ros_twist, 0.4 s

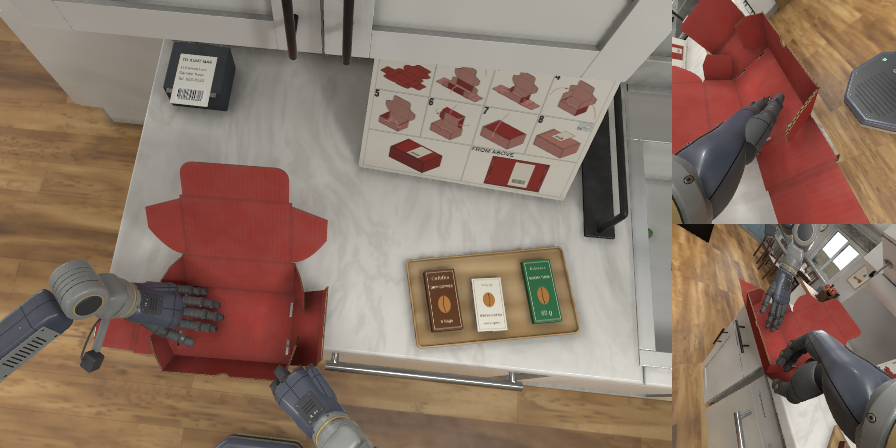R 389 -132 1019, 19 10 -98, 61 76 20, 20, tips 15 29 124, 23 64 125, 7 64 125, -10 40 66, -22 39 59. L 489 141 931, -1 26 -97, -8 96 26, 30, tips 55 -104 74, 27 -144 97, 4 -154 101, -18 -145 97, -39 -121 88. Base. Camera 381 -194 1990, 30 3 -95, 11 -99 1

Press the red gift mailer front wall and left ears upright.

right_twist: {linear: {x: 0.016, y: -0.099, z: -0.018}, angular: {x: 0.17, y: -0.38, z: 0.56}}
right_gripper: {position: 0.020}
right_thumb: {thumb_x: 0.000, thumb_y: 0.000, thumb_z: 0.000}
right_index: {index_x: 0.000, index_y: 0.000, index_z: 0.000}
right_middle: {middle_x: 0.000, middle_y: 0.000, middle_z: 0.000}
right_ring: {ring_x: 0.000, ring_y: 0.000, ring_z: 0.000}
right_little: {little_x: 0.000, little_y: 0.000, little_z: 0.000}
left_twist: {linear: {x: 0.000, y: 0.000, z: 0.000}, angular: {x: 0.00, y: 0.00, z: 0.00}}
left_gripper: {position: 0.015}
left_thumb: {thumb_x: 0.000, thumb_y: 0.000, thumb_z: 0.000}
left_index: {index_x: 0.000, index_y: 0.000, index_z: 0.000}
left_middle: {middle_x: 0.000, middle_y: 0.003, middle_z: 0.004}
left_ring: {ring_x: 0.000, ring_y: 0.000, ring_z: 0.000}
left_little: {little_x: 0.002, little_y: 0.004, little_z: 0.005}
cmd_vel: {linear: {x: 0.000, y: 0.000}, angular: {z: 0.000}}
